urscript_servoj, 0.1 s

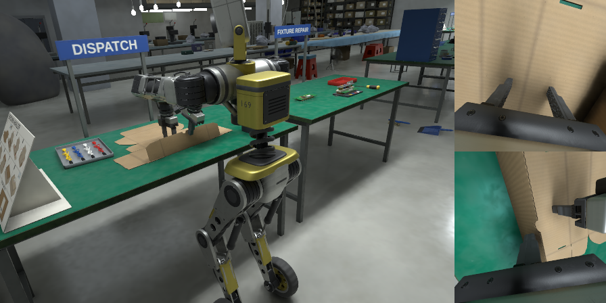R joints 89 16 -105 112 64 -78 10, 390 -5 72, 31 1 -95, 95 3 31, 0. L joints 87 4 -116 56 103 -67 -38, 530 29 15, 0 -1 -100, -100 -3 0, 70. Torso joints 381. Base. Camera -732 777 552, 68 -61 -40, -68 -73 -4
servoj([1.5489, 0.2805, -1.8412, 1.9561, 1.1210, -1.3618, 0.1677]) # right
rq_move(255) # right
servoj([1.5226, 0.0647, -2.0238, 0.9828, 1.7994, -1.1644, -0.6584]) # left
rq_move(93) # left
set_torso([0.381])
set_base([0.000, 0.000, 0.0000])

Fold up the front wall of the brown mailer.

servoj([1.5190, 0.2618, -1.9173, 1.9302, 0.9101, -1.3281, 0.2414]) # right
servoj([1.5039, 0.0607, -2.0301, 0.9726, 1.7952, -1.1513, -0.6643]) # left
rq_move(92) # left
set_torso([0.380])
set_base([0.000, 0.000, 0.0001])
